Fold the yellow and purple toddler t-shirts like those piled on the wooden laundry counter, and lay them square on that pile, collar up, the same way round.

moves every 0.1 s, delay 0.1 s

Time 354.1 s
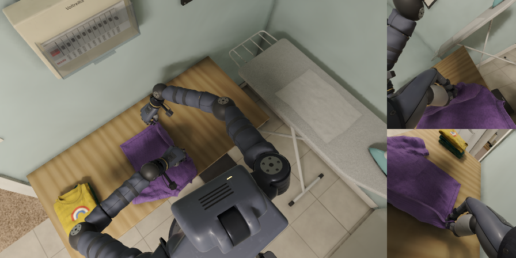C567 R449802384514599506416516447000t516539625i522550625m508550627r487546622l473549610e528726365 L485790332520596517435526429000t517455623i522449626m508450627r488453622l472451609e406739249

R494503496503500497500 L483507487504504497500
R494504496503500496500 L484509488504504496500
R494504496503500496500 L485511488503504496500
R494504495503499496500 L486512490503503497500
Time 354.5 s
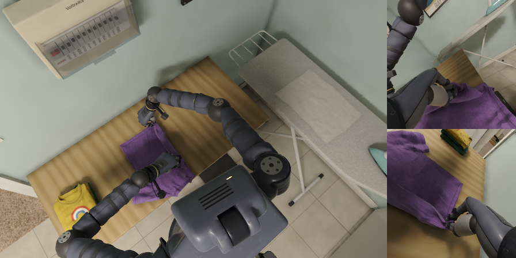C567 R447803383520597511418522448000t516539625i522550625m508550627r487546622l473549610e524725363 L478793326526594522432534435000t517455623i522449626m508450627r488453622l472451609e399732244

R496505497503499496500 L488514491503503497500
R496506497503500496500 L490516492503504497500
R497506497504500496500 L492516493504504497500
R498506497504499496500 L494516494504504497500
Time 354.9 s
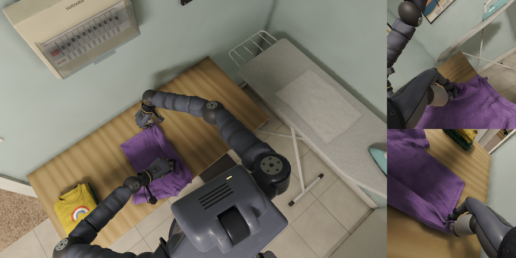C567 R445805381525596515419530449000t516539625i522550625m508550627r487546622l473549610e518725360 L473799323531592524431540440000t517455623i522449626m508450627r488453622l472451609e399735236

R498507498503499496500 L496518496504504497500
R499508499502500496500 L498517498504504497500
R499505499 L499511499
R500501500501500499500
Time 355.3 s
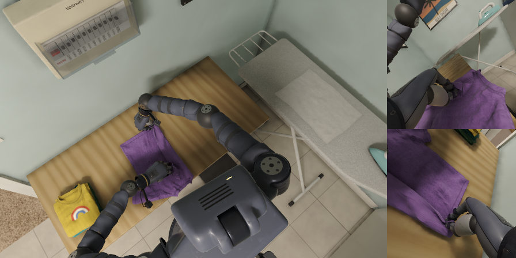C567 R444808380531593520422537450000t516539624i522550625m508550627r487546622l473549610e513726356 L471806321537589527429546446000t517456623i522449626m508450627r488453622l472451609e406747229

hold
hold
hold
hold
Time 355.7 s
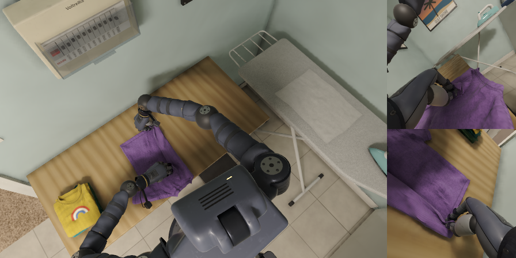C567 R444808380532593520422538450000t516539624i522550625m508550627r487546622l473549610e513726356 L471807321538588528429547447000t517456623i522449626m508450627r488453622l472451609e407747229

R499500499499501502500t503530485i497484492m497490493r500503500l499502500 L499499499500500501500t502475487i497518492m497511494r500498500l499498500
R498499498498501503500t501510495i499502500m496503498r499513501l498508501 L498499498499500503500t500495497i499502498m497498498r499489501l498492501
R498498498498501503500t500486500i500517501m496520499r499523501l498522501 L497498498497500503500t499517501i500482501m498483499r499478502l498480501
R497498498498501504500t500477501i500522500m497522499r500523501l500525500 L497498497497500503500t501526502i499476501m501479500r500479500l500478500
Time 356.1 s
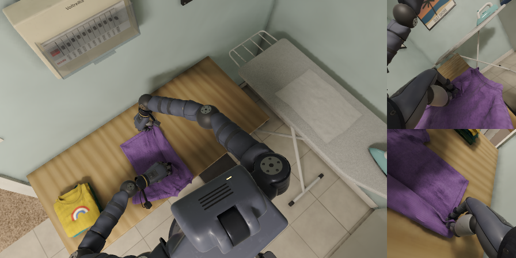C567 R444808380530594519421535450000t515541623i522553626m506553626r487554622l471554610e514726357 L470807320535590527428544447000t514454622i522449626m503448626r487447622l471446610e406746229

R497499498498502504500t500475501i499520499m498517499r501514499 L496498497498500503500t501529502i500482500m501482499
R497499497498502503500t500487500i499512499m499510500r501508499l501509498 L497498497498500503500t500515500i499489499m500488499r501492498l501491499e492487505
R497498497498501503500r501505499l501503499 L496497497497500503500t500505500r500494499l501494499e491486506
R497497497498501504500t500501500 L496497497497500504500r500495500
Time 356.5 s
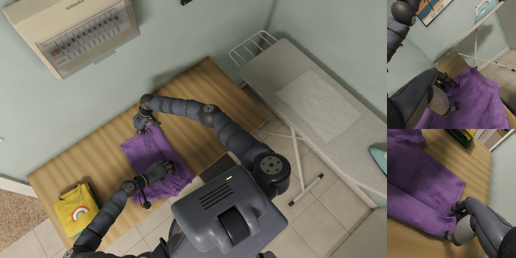C567 R442807379525596515418529451042t515518624i521575625m504574625r487574622l472577609e516727358 L468806319531592523426539445040t515482624i521427626m504426625r487428622l471425609e403742231

R497497497498501504500t500501500 L496497496498500504500
R496496497498501503500 L495496496498500503500i500499500
R495495497498501503500 L494495495497500503500
R494493497498502504500 L494494494497500503500
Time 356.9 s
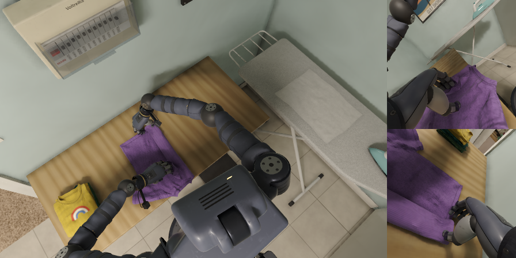C567 R440806377520597512416524451042t515518624i521575625m504575626r488576622l472577609e518727359 L466804317526594520424533443042t515482625i521425625m504425625r487424622l472422609e400736232

R493490497498502504500 L492492494498500503500
R492487496498502503500e501493504 L491488493498501503500
R489481492498503504500e503490506 L487480490497502505500
R486477488497506505500 L483474486496503506500
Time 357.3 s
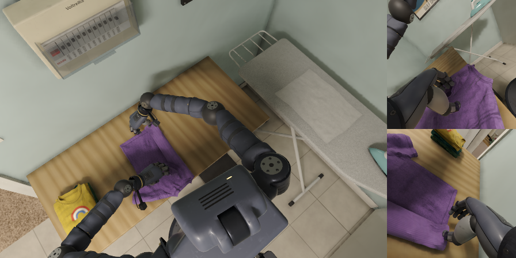C567 R437801376515598508413518454042t515518624i521575625m504575626r488576622l472577609e519726360 L462800314522596516422527443043t515482625i521425625m504424625r487424622l472422609e396731231

R485477484497507505500 L480473484495504507500
R483479483498507505500 L478476483495505507500
R482481482498507504500 L475480482496505506500
R481483481497507503500 L472485481496505505500e495482483
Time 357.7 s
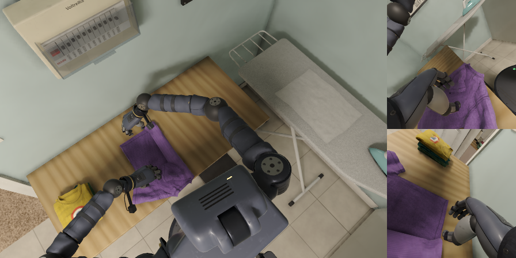C567 R429792369509600504408509462042t515518624i521575625m504575626r488576622l472577609e521722363 L453789307513599509417515446043t515482625i521425625m504424625r487424622l472422609e392719227

R480485479496507501500 L470488480497505504500e496483481
R479487478496506500500 L469490480497505503500
R479489478496506500500e484493492 L469493481497505503500
R481491479497505500500e485493492 L470496483498504503500
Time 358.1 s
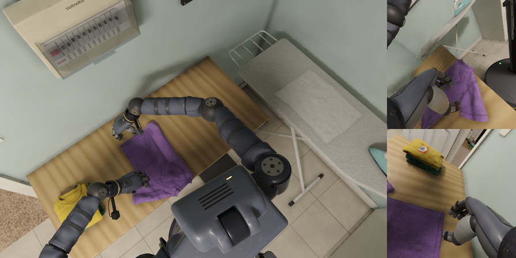C567 R420786359507600497405506471042t515518624i521575625m504575626r488576622l472577609e517720361 L440784298507600504413508452043t515482625i521425625m504424625r487424622l472422609e390712218

R488494487498503500500e490495495 L481498489499503502500
hold
hold
hold
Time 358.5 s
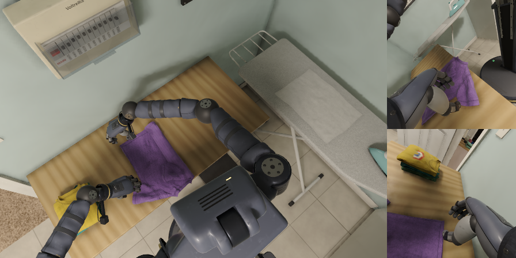C567 R416783354507600495403506475042t515518624i521575625m504575626r488576622l472577609e513718359 L433783294505600503411506455043t515482625i521425625m504424625r487424622l472422609e390710213

hold
R500500499
hold
R501500499
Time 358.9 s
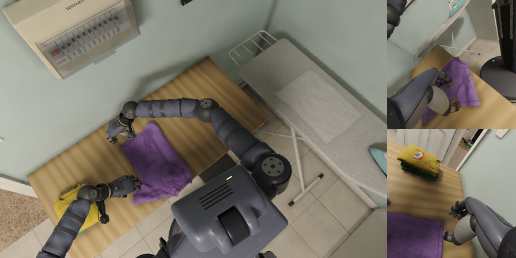C567 R416784355507600495403506474042t515518624i521575625m504575626r488576622l472577609e513718359 L433784294505600502411506455043t515482625i521425625m504424625r487424622l472422609e390710213

hold
hold
hold
R500500500
R500505500e500506500 L500505500e500505500
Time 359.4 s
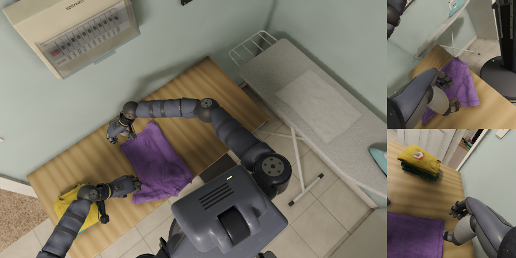C567 R417784355507600495403505474042t515518624i521575625m504575626r488576622l472577609e513718359 L433784294505600502411506455043t515482625i521425625m504424625r487424622l472422609e390710213

R500513500e500514500 L500513500e500513500
R500521500e500521500 L500521500e500520500
R500524500e500524499 L500524500e500524500
R500525500e500524499 L500525500e500523500
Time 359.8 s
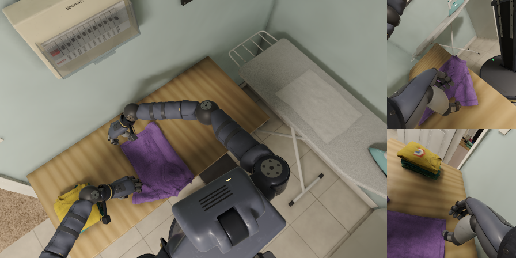C567 R417789355507600495403505474042t515518624i521575625m504575626r488576622l472577609e513723359 L433789294505600502411506455043t515482625i521425625m504424625r487424622l472422609e390715213

R500522500e500522500 L500522500e500522500
R500515500e501517501 L500515500e500518499
R500506500 L500506500
hold
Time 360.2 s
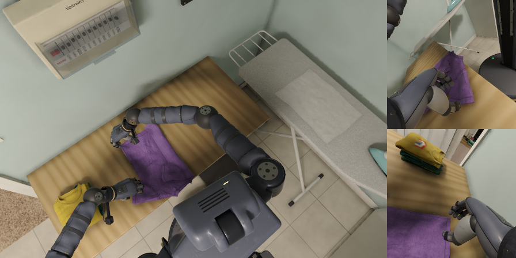C567 R416798354507600495403506474042t515518624i521575625m504575626r488576622l472577609e513733359 L433798294505600502411506455043t515482625i521425625m504424625r487424622l472422609e390725213

L501500500
hold
hold
R492509497502493501500 L495509496500504500500
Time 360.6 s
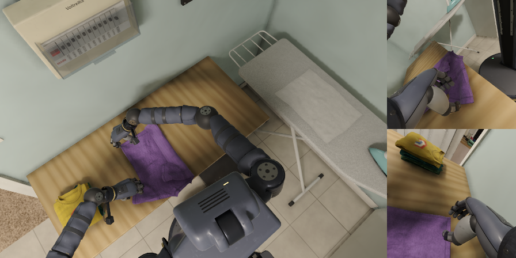C567 R416798354507600495403505474042t515518624i521575625m504575626r488576622l472577609e513733359 L433798294505600502411506455043t515482625i521425625m504424625r487424622l472422609e390725213

R484518493504486502500 L491518493500507500500
R483521492504484502500 L490520493500509500500
R487518494504485501500 L492518495500509501500
R493515496503491501500 L497515498
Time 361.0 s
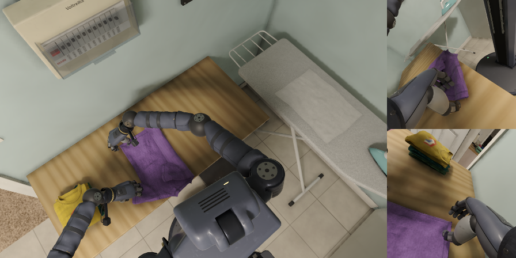C567 R411804353506600500409505460042t515518624i521575625m504575626r488576622l472577609e505737351 L430804292505600502407506463043t515482625i521425625m504424625r487424622l472422609e391727214

R499514498 L501513500
R501512500 L501511500500500500500
R500510500500500500500 L500510500
hold
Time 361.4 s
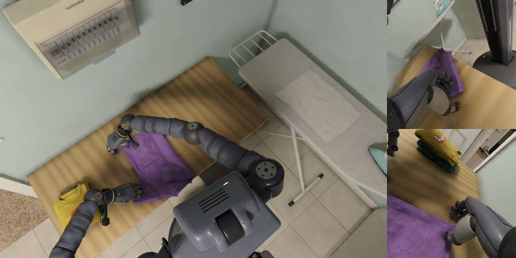C567 R410811352505600502412505453042t515518624i521575625m504575626r488576622l472577609e500740344 L429810291505600502406505468043t515482625i521425625m504424625r487424622l472422609e391730216

hold
L500501500
hold
Rt500504500i500496500m500496500r500495500l500496500 Lt500495500i500504500m500503501r500505500l500506500
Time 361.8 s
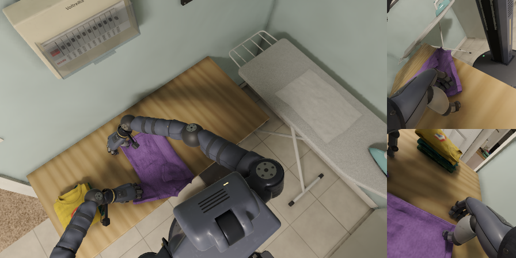C567 R410812351505600502412505452041t515518624i521575625m504575625r488576622l472577609e499740343 L429812291504600502406505468042t515482625i521425625m504424625r487424622l472422609e391731216

R501502501t500505500m500495500l500495500 L501502500i500505500m500504501
R503502502i500495500m500495500r500495500l500495500 L503502501i500505500m500505500r500506500l500506500
R504503503t500504500i500495500m500495500r500495500l500495500 L505503502t500494500i500505500m500506500r500506500l500506500
R504503504t500503500i500495500m500495500r500495500l500495500 L505503502i500505500m500506500r500506500l500506500
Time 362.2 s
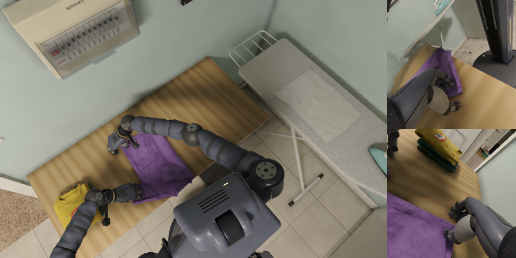C567 R410812351505600502412505452034t515522624i521572625m504571625r488571622l472573609e500740344 L429812291504600502406504467037t515480625i521429625m504428626r487429622l472428609e391731216

R505503503t500503500i500495500m500495500r500494500l500495500 L505503501t500494500i500505500m500505500r500506500l501505500
R505503503t499504500i500494500m500495500r500494500l500495500 L505503501t500492500i500505500m500506500r500506500l501505500
R505503503i500494500m500495500r500494500l500495500 L505503501t500491499i500506500m500506500r500506500l500505500
R505503503t500504500i500494500m500495500r500494500l500495500 L505503501t500490499i500506500m500506500r500506500l500504500
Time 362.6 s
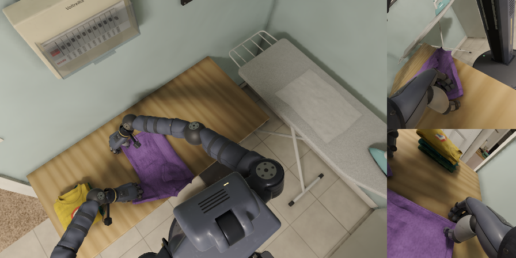C567 R411812352504600502412505452025t515526624i521568626m504565625r488565622l472567609e502741346 L431811292504600502406504467029t515479625i521435626m504435626r487437622l473435609e391731217

R505503504t500504500i500493500m500495500r500494500l500495500 L505503502t500491499i500506500m500506500r500506500l500504500
R505503504t500504500i500493500m500495500r500494500l500495500 L505503502t500493500i500506500m500506500r500506500l500504500
R505503503t500504500i500493499m500494500r500494500l500495500 L505503501t500493500i500506500m500506500r500506500l500504500
R504503503t500504500i500492499m500494500r500494500l500495500 L505503501t500493500i500506500m500506500r500506500l500504500
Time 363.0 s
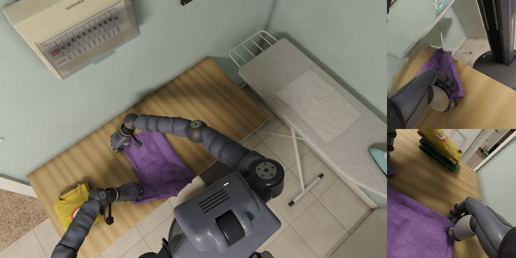C567 R413812353504600502412505452014t515531624i521562626m504558626r488557622l472560609e504741348 L433812293504600502406504467014t515472625i521443626m504443626r487444622l472440609e391732218

Rt500504500i500493499m500494499r500494500l500495500 Lt500491499i500506499m500506499r500506500l500504500
Rt500504500m500494500r500494499l501494500 Lt500490499i500506499m500506500r500505499l500504500
Rt500505500i500495500m500494500r500495499l501494500 Lt500491499i500505499m500506500l500505500
Rt500505500i500496500m500495500l501495500 Lt501491499m500504500l500505500
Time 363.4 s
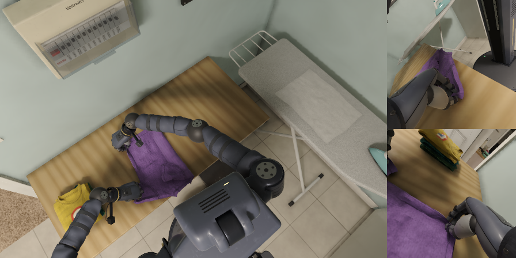C567 R414812354505600502412505452002t515535624i521554625m504551625r488550622l472554609e504741348 L434812293504600502406504468002t514466625i521449625m504450626r487451622l472445609e391732218

Rt500506500i500495500 Ll500504500
Rt500504499 Lt502482494i499508497m500505497
Rt501516495i499491497m501495498 Lt504469487i498514493m501508495
Rt503529488i498485494m501492496 Lt505460481i497519491m501511494
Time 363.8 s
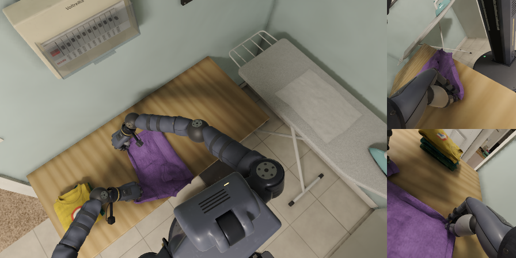C567 R414812354505600502412505452000t515536626i521551626m503548626r488547621l473549609e504741348 L434811293504600502406505468000t514465626i521451625m504452626r487453621l472450609e391732218

Rt504538482i498481491m502489494
hold
hold
R500503500i499479490
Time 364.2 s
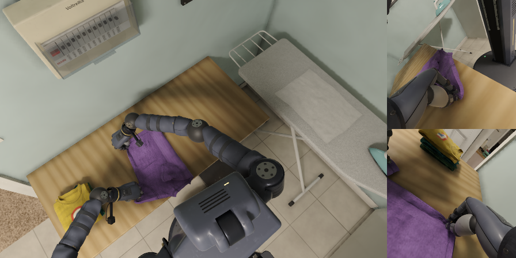C567 R414812354505600503412505452000t514538625i520551626m502547626r488547621l473549609e504741348 L434812293504600502406505468000t515464626i523452625m508452626r487453621l472451609e391732218

R500502500 L501501499
R501500500499499502500 L502494500498498501500
R501497501498499503500 L502486502497496503500t505462481e497489503
R502494501498500504500 L504481504498495504500e496485502
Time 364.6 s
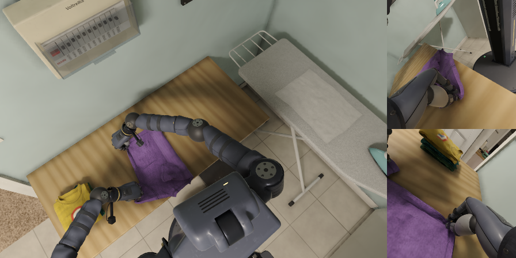C567 R414812354503600502413504452000t515539625i521551626m502547626r488547621l473549609e505741349 L434810293503600500406503466000t515464626i523452625m508452626r487453621l472451609e391731218

R503493501498500504500t505535482 L507480505498495504500
R504493502498499503500 L510481506497495504500
R504493503498499503500 L511482508497495503500
R504494503498499503500 L512483509497495503500
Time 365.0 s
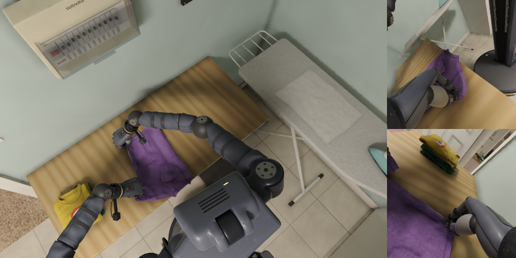C567 R415809355498600499413498451000t515539625i521551626m502547626r488547621l473549609e509742352 L437801295497600497409496459000t515464626i523452625m508452626r487453621l472451609e390726220

R504494503497499504500e509499508 L514483510497495504500
R505494504497499504500 L516484512498495504500
R506494505498500503500 L517486513498496504500
R506495504498500503500m503491494 L519488513498496504500
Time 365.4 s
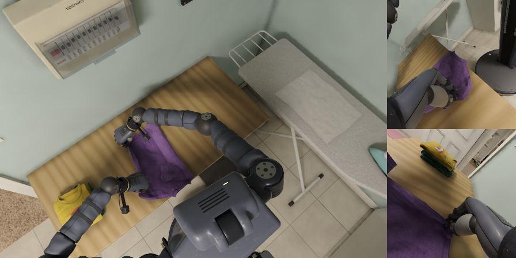C567 R417806356493600496414492450000t515539625i521551626m502547626r488547621l473549609e513742356 L443794300492599493413490452000t515464626i523452625m508452626r487453621l472451609e389723226

R506496504498499503500 L519489514497495503500
R506497505498499503500 L520491515497495503500
R506497505498500503500 L521493515498495504500e505493532
R507497505498500504500 L521495515498495504500
